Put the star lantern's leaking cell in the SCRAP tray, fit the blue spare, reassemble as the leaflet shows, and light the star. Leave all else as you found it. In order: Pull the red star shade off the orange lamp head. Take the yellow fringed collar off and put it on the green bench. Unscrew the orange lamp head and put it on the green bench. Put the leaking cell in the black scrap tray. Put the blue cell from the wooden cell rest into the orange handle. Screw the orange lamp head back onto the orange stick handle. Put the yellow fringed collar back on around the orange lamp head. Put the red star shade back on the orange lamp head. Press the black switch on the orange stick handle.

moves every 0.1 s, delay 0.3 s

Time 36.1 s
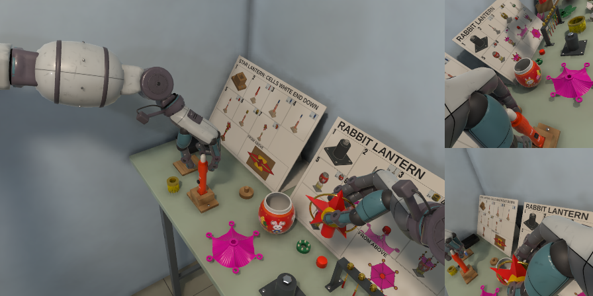C537 R556625366437571533546500589028t522532653i530580654m506580654e574607211 L489657436500600499402501522022t522471653i522413654m508445593e365570403

L501501500500548501500
L501499501500548501500e568497493
L501500500501548502500
L501499501501548502500
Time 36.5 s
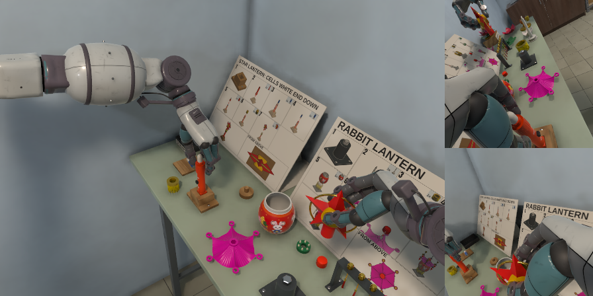C537 R555625366437571533546500589028t522532653i530580654m506580654e574607211 L489657436502600499433502574022t522471653i522413654m508446594e381577402

L500500501501548502500
L500500501502547502500e551492485
L500499501502542502500
L500498501502535502500
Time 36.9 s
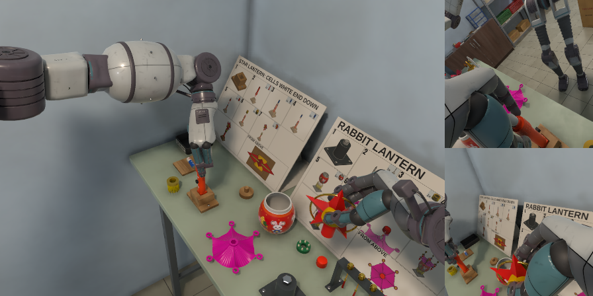C537 R556625366437571533546500589028t522532653i530580654m506580654e574607211 L489657436503600499495502600022t522471653i522413654m509446593e407577398

L499500501502523503500
hold
hold
hold
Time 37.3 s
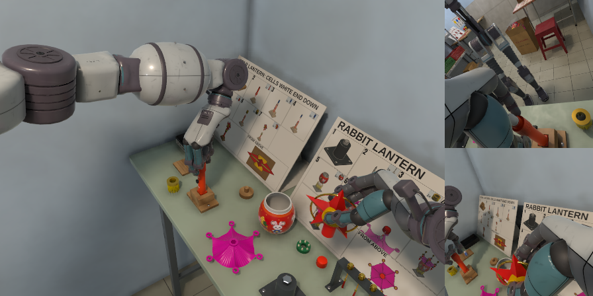C537 R556625366437570533546500589028t522532653i530580654m506580654e574607211 L489657436502600498552501585022t522471653i522413654m509446593e422575393

hold
hold
hold
hold
